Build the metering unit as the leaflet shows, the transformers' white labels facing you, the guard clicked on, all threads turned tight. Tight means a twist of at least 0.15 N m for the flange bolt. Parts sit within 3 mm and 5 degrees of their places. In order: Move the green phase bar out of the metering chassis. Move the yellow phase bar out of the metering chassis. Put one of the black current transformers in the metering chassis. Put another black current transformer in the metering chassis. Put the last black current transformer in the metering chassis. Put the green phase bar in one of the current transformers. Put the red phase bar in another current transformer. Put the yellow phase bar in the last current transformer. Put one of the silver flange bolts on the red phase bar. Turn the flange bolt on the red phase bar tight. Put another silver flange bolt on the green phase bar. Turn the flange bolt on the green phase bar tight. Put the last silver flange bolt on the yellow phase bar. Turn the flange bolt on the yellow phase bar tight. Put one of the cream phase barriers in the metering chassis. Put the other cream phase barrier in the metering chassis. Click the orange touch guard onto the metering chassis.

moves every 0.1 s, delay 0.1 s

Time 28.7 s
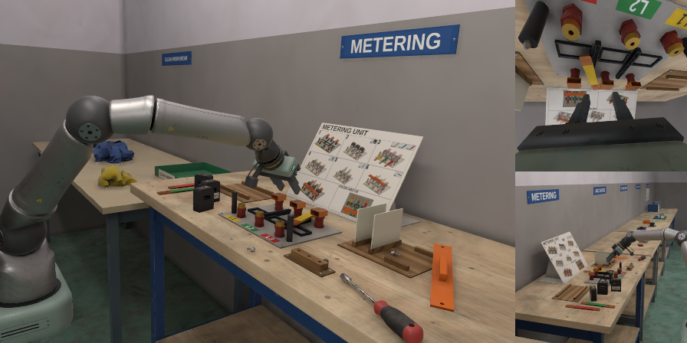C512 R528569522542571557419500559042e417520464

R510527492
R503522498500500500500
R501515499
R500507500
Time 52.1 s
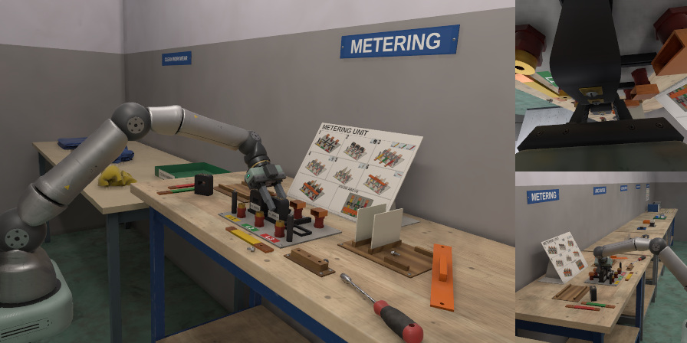C512 R520580529541571442582500558040e419522517

R490474513
R483478520500498500500
R475485528500497501500
R468490535500495501500
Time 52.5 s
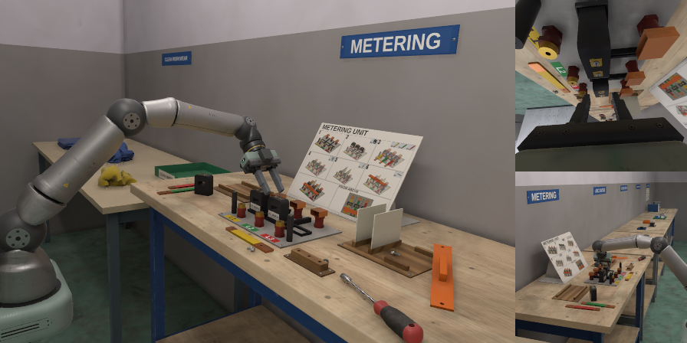C512 R513569536542571443580500560040e413518520

R465495540501493501510
R463497541501492501500
R463498542501491501500e481490504
R463499542501490501500e483491503
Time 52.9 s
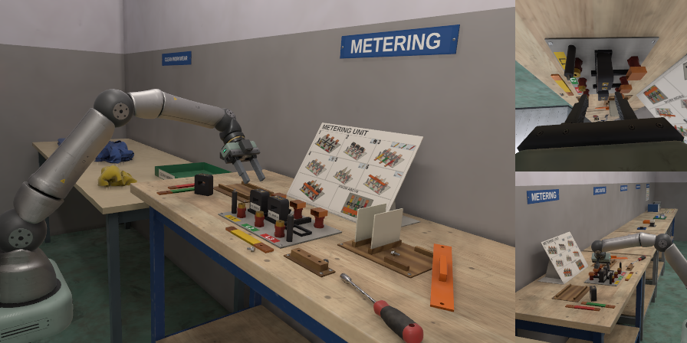C512 R498566554547572449573500568050e403513523

R463500541501490501500
R463501542501490501500
R463501543501490501500
R463500542501490501500
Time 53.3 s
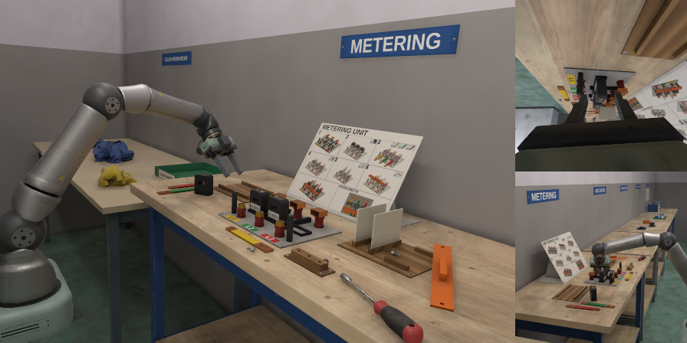C512 R483566570553573457563500577050e398511525

R463500542501490502500
R463500542501491502500
R464501540501492501500
R467501536501494501500e495504512
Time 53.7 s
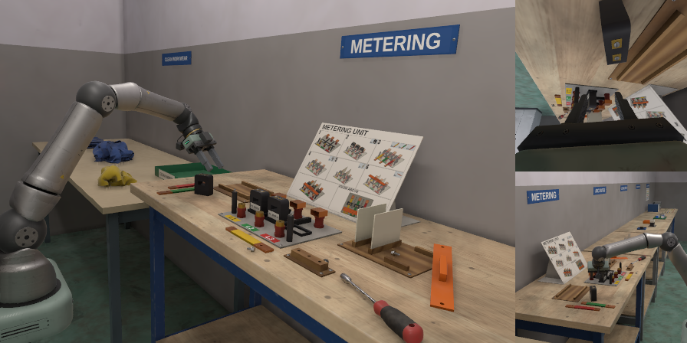C512 R465566591558575467550500587050e391510531

R473500530501496501500e498505512
R482500521500497500500e498504510
R487500514500498500500e498503507
hold
